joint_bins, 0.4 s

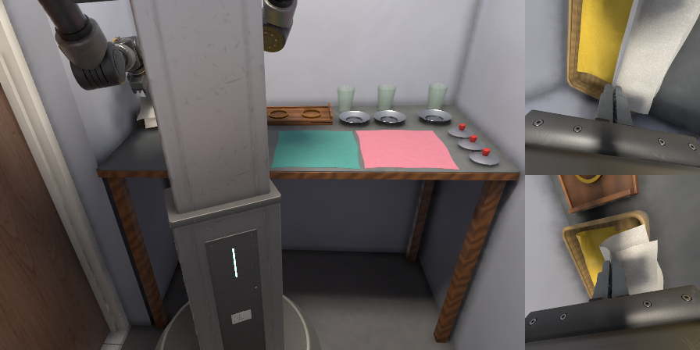R joints 34 5 -56 72 -43 -80 28, 543 -69 102, 38 -18 -91, -83 37 -42, 2. L joints 21 -10 -9 69 0 -67 77, 617 92 102, 38 -17 -91, -83 37 -42, 2. Torso joints 945. Base. Camera -692 89 511, 82 -25 -52, -32 -95 -5

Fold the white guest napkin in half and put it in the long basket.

139 129 116 105 141 150 121 0 146 124 129 89 130 148 128 12 128 128 128 128
